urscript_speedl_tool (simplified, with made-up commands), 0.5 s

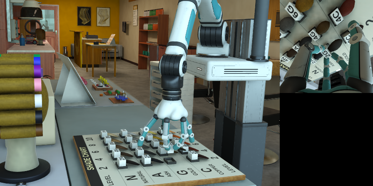R 104 360 1061, 0 100 1, 27 1 -96, 28, tips 0 -21 146, 90 -29 145, 13 19 146, -13 18 146, -89 -29 145. Base. Camera 433, 0 18 98, 100 -2 0

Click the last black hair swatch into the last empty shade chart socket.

speedl(in_tool([-0.004, 0.026, 0.025, -0.01, 0.00, -0.02]), a=5)
rq_move(234)
set_thumb([0.000, 0.000, 0.000])
set_index([0.000, 0.000, 0.000])
set_middle([0.000, 0.000, 0.000])
set_ring([0.000, 0.000, 0.000])
set_little([0.000, 0.000, 0.000])
set_base([0.000, 0.000, 0.000])
